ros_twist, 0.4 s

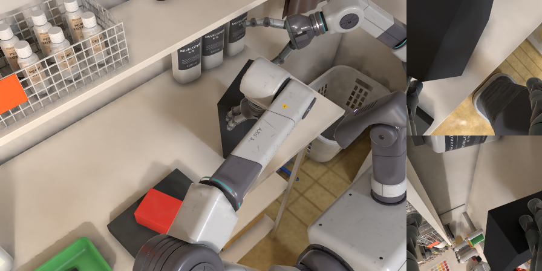R 642 -120 251, 60 66 -46, -46 -19 -87, 126, tips 0 -75 146, 12 74 147, -12 66 149. L 481 38 196, 20 -33 -92, -73 -68 8, 126, tips 0 75 146, 12 -78 145, -12 -74 147. Camera 117 557 912, 46 -42 -78, -67 -74 0

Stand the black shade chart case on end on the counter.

right_twist: {linear: {x: -0.037, y: -0.015, z: 0.000}, angular: {x: 0.00, y: 0.00, z: 0.00}}
right_gripper: {position: 0.126}
right_thumb: {thumb_x: 0.000, thumb_y: 0.000, thumb_z: 0.000}
right_index: {index_x: 0.000, index_y: 0.000, index_z: 0.000}
right_middle: {middle_x: 0.000, middle_y: 0.016, middle_z: -0.004}
left_twist: {linear: {x: -0.039, y: -0.010, z: 0.000}, angular: {x: 0.00, y: 0.00, z: 0.00}}
left_gripper: {position: 0.118}
left_thumb: {thumb_x: 0.000, thumb_y: 0.000, thumb_z: 0.000}
left_index: {index_x: 0.000, index_y: 0.007, index_z: 0.000}
left_middle: {middle_x: 0.000, middle_y: 0.000, middle_z: 0.000}
